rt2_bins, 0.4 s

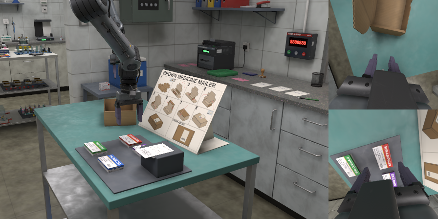R 163 -319 110, 1 1 -100, 94 33 1, 82. L 123 271 176, 1 -37 -93, -100 -2 0, 34. Base. Camera 129 -1635 560, 13 95 -29, 99 -13 1

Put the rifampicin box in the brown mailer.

0 128 128 120 126 130 142 31 128 128 128 128 128 128 162 128 128 128
